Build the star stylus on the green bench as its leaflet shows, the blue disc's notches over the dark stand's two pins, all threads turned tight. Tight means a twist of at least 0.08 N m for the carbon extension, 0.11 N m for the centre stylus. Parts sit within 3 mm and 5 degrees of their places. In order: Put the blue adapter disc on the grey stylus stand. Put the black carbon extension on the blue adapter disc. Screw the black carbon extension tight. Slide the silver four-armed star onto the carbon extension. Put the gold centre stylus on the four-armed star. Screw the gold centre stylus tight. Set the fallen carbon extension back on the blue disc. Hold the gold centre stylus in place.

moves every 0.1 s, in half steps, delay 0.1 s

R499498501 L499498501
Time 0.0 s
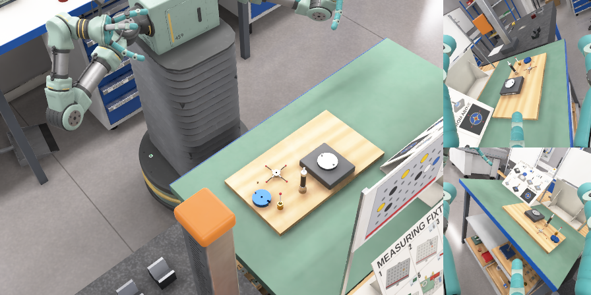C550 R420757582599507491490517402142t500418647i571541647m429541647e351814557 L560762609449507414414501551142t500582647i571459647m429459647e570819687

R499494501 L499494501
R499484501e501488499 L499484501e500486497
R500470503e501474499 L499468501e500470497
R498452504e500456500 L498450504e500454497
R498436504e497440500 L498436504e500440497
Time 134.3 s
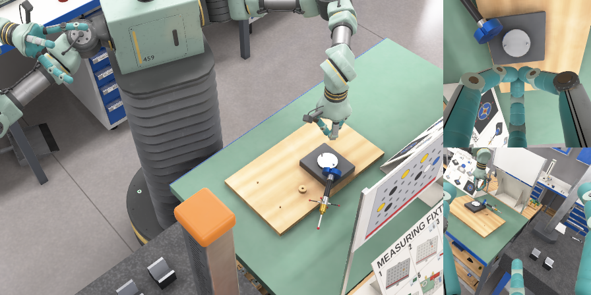C550 R386722523592507462461517409142t500418647i571541647m429541647e312779520 L556798509500600500411500547001t500510645i507496645m493496645e562736580

Lt500491496i488506493m511506493
Lt500495498i492504496m507504496
Lt500497498i495502497m505502497
Lt500505500i503498500m497498500
Lt500512502i511493502m489493502
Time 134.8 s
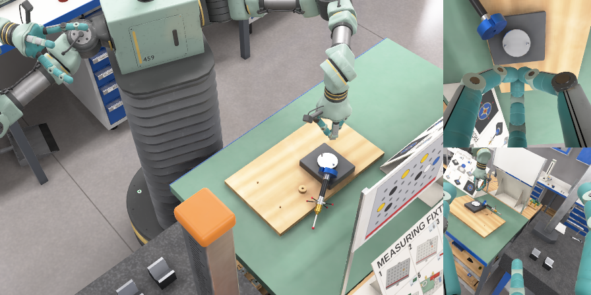C550 R386722523592507462461517409142t500418647i571541647m429541647e312779520 L557798509500600500412500547000t500509644i506497644m494497644e562736580

Lt500514503i514492503m487492503
hold
Lt500505500
hold
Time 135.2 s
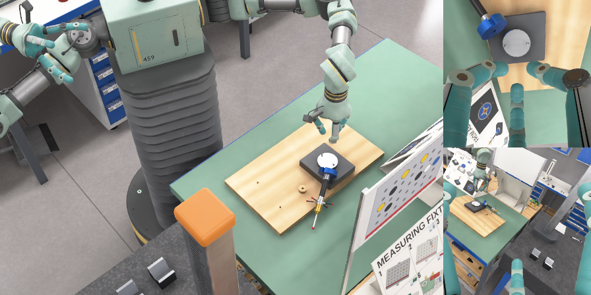C550 R386722523592507462461517409142t500418647i571541647m429541647e312779520 L556798509500600500411500547028t500523647i519489647m482489647e562736580

hold
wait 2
L499496502500454500500
L499496502500408500500
L499496502500366500500
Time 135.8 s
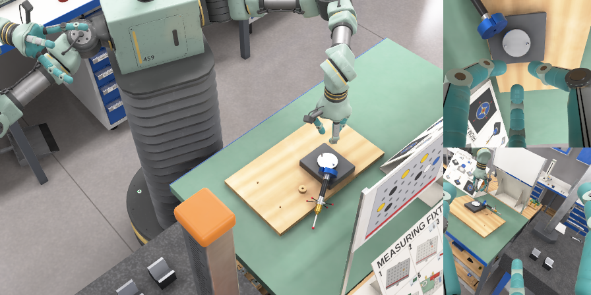C550 R386722523592507462461517409142t500418647i571541647m429541647e312779520 L556798509500600500408500539030t500523646i520489647m480489647e562736580

L500498504500346500500
L500498504500340500500
L500498504500338500500
L499498502500338500500
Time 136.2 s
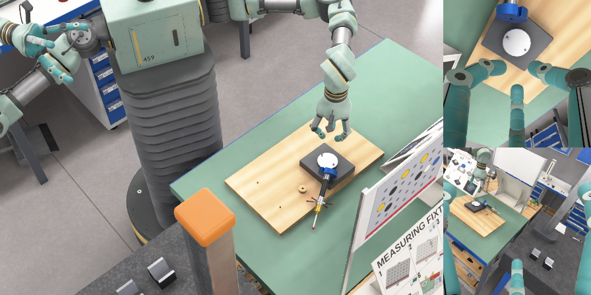C550 R386722523592507462461517409142t500418647i571541647m429541647e312779520 L557797509500600500406500465030t500523646i520489647m480489647e563738580

L499498502500338500500
L499498502500338500500
L501498503500338500500
L499498502500336500500
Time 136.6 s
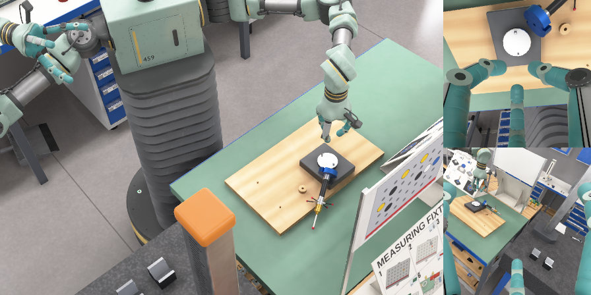C550 R386722523592507462461517409142t500418647i571541647m429541647e312779520 L556797509500600500463500407030t500524646i520489647m480489647e563740580

L499498502500336500500t500497501i495502500m504503500
L498498503500336500500t500489501i489506500m510506500
L500498504501344498500t500488500
L500498504500376500500t500494499i494503499m506503499
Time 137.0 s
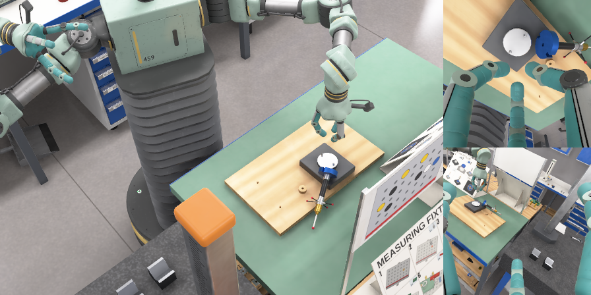C550 R386722523592507462461517409142t500418647i571541647m429541647e312779520 L556797509500600500544500410017t500517647i514492647m486492647e564743580

L501498503500414500500t500497499i496502498m504502498
L499498502500452500500t500494498i492505496m508504496
Lt500498499i498502499m503501499
L499498502t500495497i493504496m507504496
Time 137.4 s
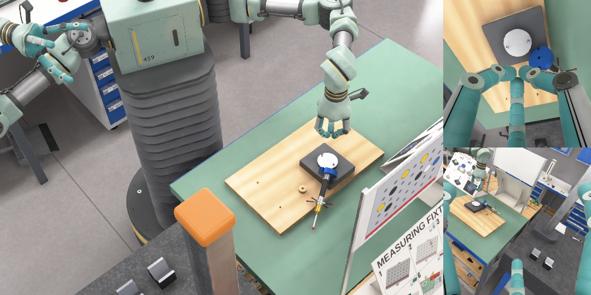C550 R386722523592507462461517409142t500418647i571541647m429541647e312779520 L557798509500600500580500439001t500510645i507496645m493496645e564745580

Lt500502501i502498501m498499501
Lt500498500i497501499m502501499
Lt500499500i499500500m501500500
L499498502500506500500t500495498i494503497m506503497
L499498502500536500500t500501501i502499501m498499501
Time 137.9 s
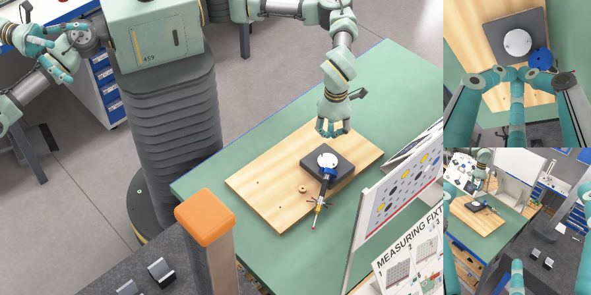C550 R386722523592507462461517409142t500418647i571541647m429541647e312779520 L556798509500600500581500441001t500509645i507496645m493496645e564745579

L499498502500572500500
L501498503500604500500
L501498503498620499500i501499501m499499501
L500498504500628500500
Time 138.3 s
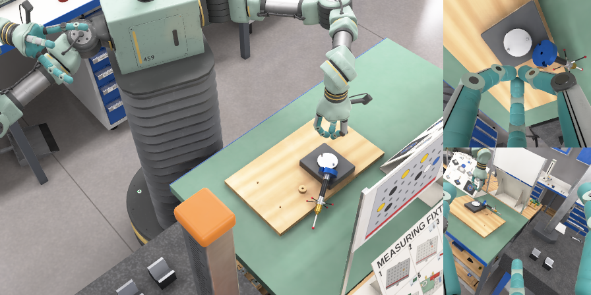C550 R386722523592507462461517409142t500418647i571541647m429541647e312779520 L557798509500600500556500417003t500510646i508495646m491495646e564744579

L498496503500626500500
L498498503500610500500
L499496502500590500500
L499498502500574500500
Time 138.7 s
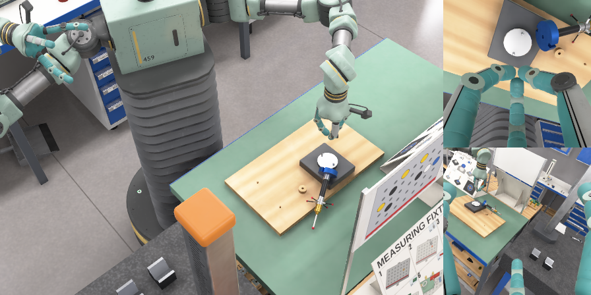C550 R386722523592507462461517409142t500418647i571541647m429541647e312779520 L556798509500600500492500400004t500510646i509495647m491495647e564742580

L499498502500564500500
L501498503499562502500
L501496503499560502500
L501496503500560500500
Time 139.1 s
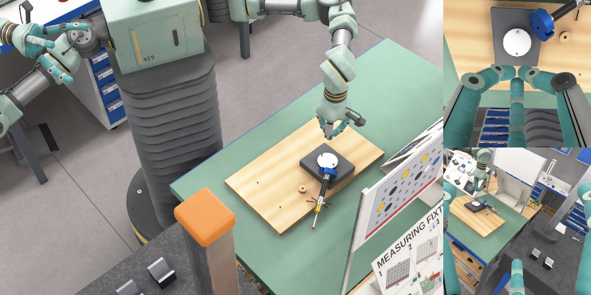C550 R386722523592507462461517409142t500418647i571541647m429541647e312779520 L556798509500600500464500407004t500510646i509495647m491495647e563741580

L501498503500558500500
L499498502500558500500
L499498502500560500500
L499498502500560500500
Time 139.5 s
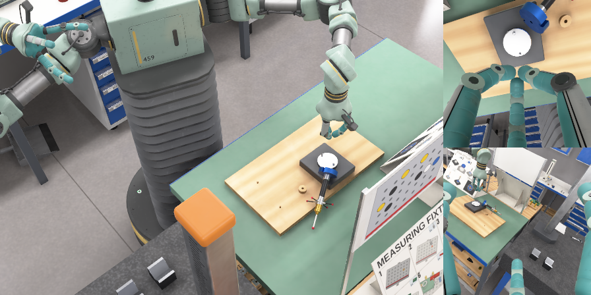C550 R386722523592507462461517409142t500418647i571541647m429541647e312779520 L557798509500600500438500422004t500510646i509495647m491495647e563740580

L499498502500560500500
L498496503500558500500
L498496503500558500500
L500496504500560500500
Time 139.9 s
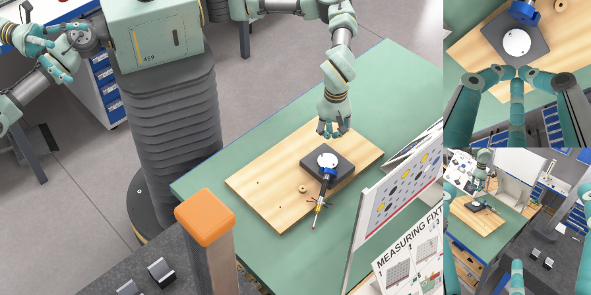C550 R386722523592507462461517409142t500418647i571541647m429541647e312779520 L556798509500600500417500445004t500510646i509495647m491495647e563739580

L501498503500560500500
L501498503499560502500
L499498502499558502500
L499498502499558502500
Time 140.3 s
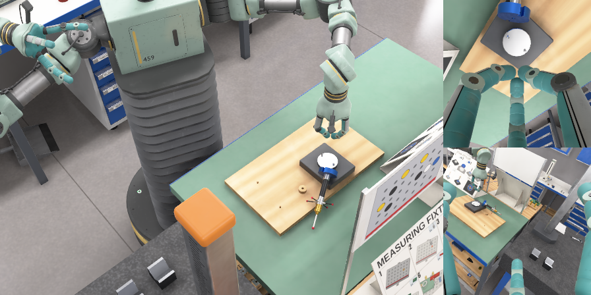C550 R386722523592507462461517409142t500418647i571541647m429541647e312779520 L556798509500600500404500473004t500510646i509495647m491495647e563738580

L501498503500558500500
L501498503498560499500
L501496503498560499500
L499496502500560500500
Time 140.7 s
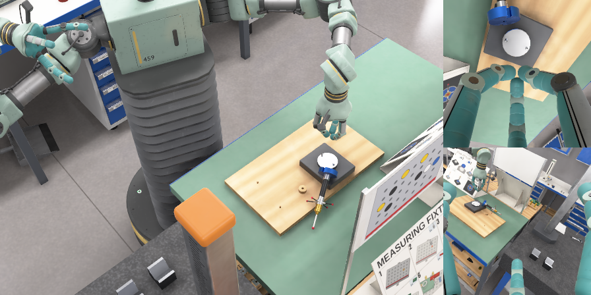C550 R386722523592507462461517409142t500418647i571541647m429541647e312779520 L557798509500600500400500503004t500510646i509495647m491495647e563737580

L499498502500560500500
L499498502500558500500
L499498502500556500500
L500498504500542500500
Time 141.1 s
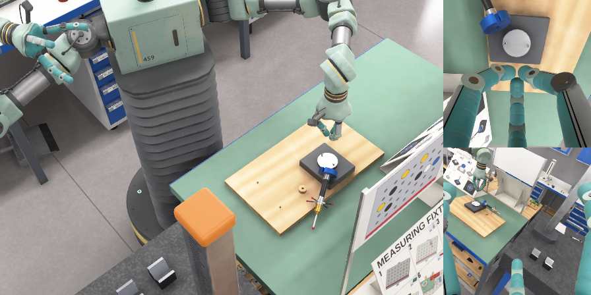C550 R386722523592507462461517409142t500418647i571541647m429541647e312779520 L556798509500600500406500533004t500510646i509495647m491495647e563737580

hold
hold
hold
hold
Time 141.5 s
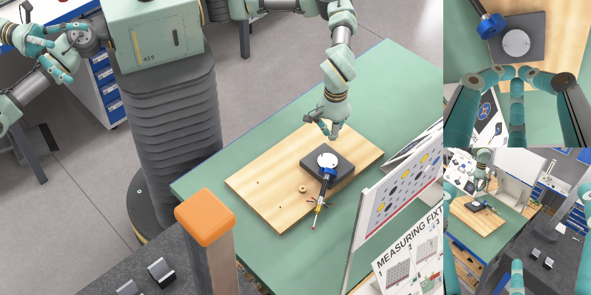C550 R386722523592507462461517409142t500418647i571541647m429541647e312779520 L556798509500600500411500546004t500510646i509495647m491495647e563736580

hold
L499496502t500509500i507496500m493496500
Lt500514500i511494500m489494500
Li510494500m490494500
Lt500506500
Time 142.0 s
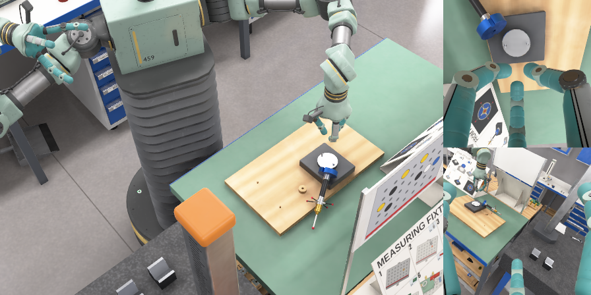C550 R386722523592507462461517409142t500418647i571541647m429541647e312779520 L556798509500600500411500546022t500520646i516491646m484491646e563736580

hold
hold
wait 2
L499498502500454500500
L499498502500408500500
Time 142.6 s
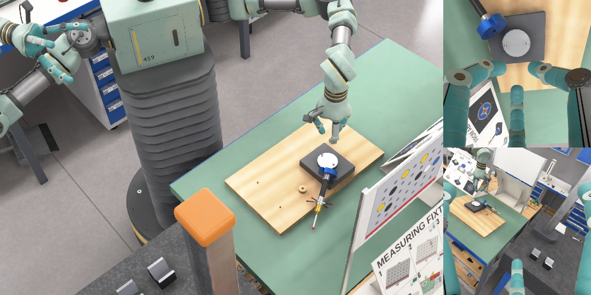C550 R386722523592507462461517409142t500418647i571541647m429541647e312779520 L556798509500600500411500546031t500524646i520488647m480488647e562736580

L501498503500366500500
L501498503500348500500
L500498504500340500500
L501496503500338500500
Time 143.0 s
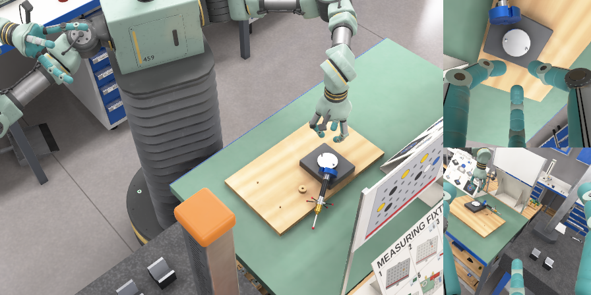C550 R386722523592507462461517409142t500418647i571541647m429541647e312779520 L556798509500600500401500485031t500524646i520488647m480488647e563738580

L499496502500338500500
L499498502500338500500
L499498502500338500500
L498498503500336500500
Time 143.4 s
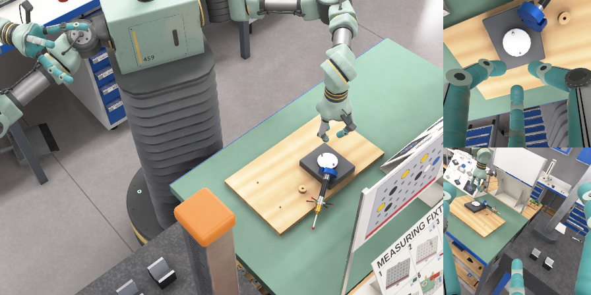C550 R386722523592507462461517409142t500418647i571541647m429541647e312779520 L556798509500600500444500417031t500524646i520488647m480488647e563740580

L498498503500336500500
L498498503500336500500t500496500i497502500m503502500
L501498503501338498500t500488500i490506500m510506500
L501498503501344498500t500488500i490506500m510506500
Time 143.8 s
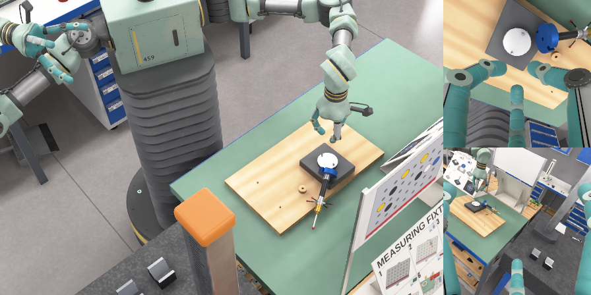C550 R386722523592507462461517409142t500418647i571541647m429541647e312779520 L556798509500600500524500403027t500521647i519489647m481489647e564742580

L501498503500374500500t500497499i496502498m504502498
L499498502500412500500t500492496i489506494m511506494
L499498502500452500500t500498499i497502499m503502499
Lt500492497i491506496m509506496
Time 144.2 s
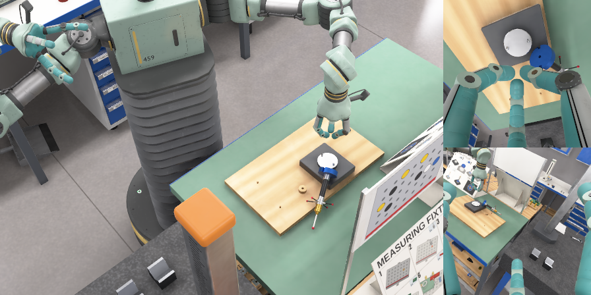C550 R386722523592507462461517409142t500418647i571541647m429541647e312779520 L557798509500600500577500437003t500510644i508495644m492495644e564745579

L499498502500492500500t500489495i487508492m513508492
Lt500487493i483509489m516509489
Lt500503503i503498503m497498503
Lt500502501i501499501m499499501
L500498504500506500500t500504502i504498502m496497502
L500498504500538500500t500501501i502499501m498499501
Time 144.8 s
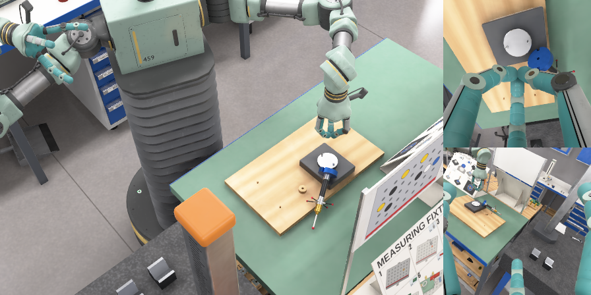C550 R386722523592507462461517409142t500418647i571541647m429541647e312779520 L556798509500600500581500441002t500510646i507496645m492496645e564745579

L500498504500574500500
L499498502500604500500m500500501
L499498502500620500500
L499498502500626500500
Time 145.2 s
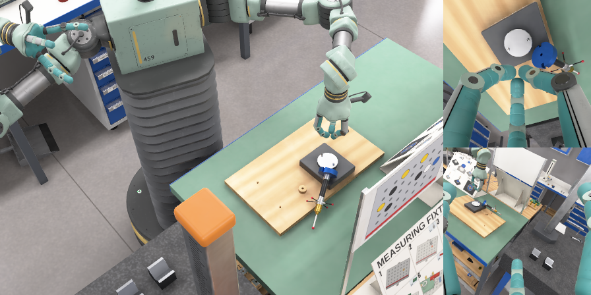C550 R386722523592507462461517409142t500418647i571541647m429541647e312779520 L557798509500600500562500422005t500511647i509495646m490495646e564744579

L499496502500626500500
L499498502500610500500
L499496502500590500500
L501498503499574502500
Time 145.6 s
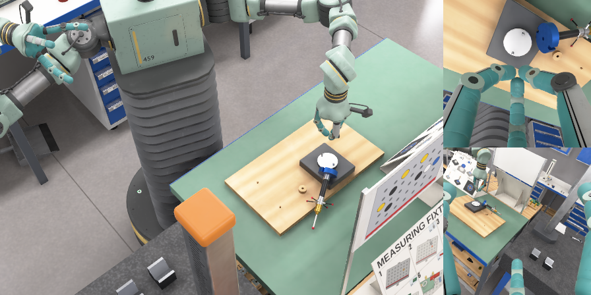C550 R386722523592507462461517409142t500418647i571541647m429541647e312779520 L556798509500600500498501400005t500511647i509495646m491495647e563742579

L501498503499564502500
L501498503499562502500
L501496503498560499500
L499496502498560499500
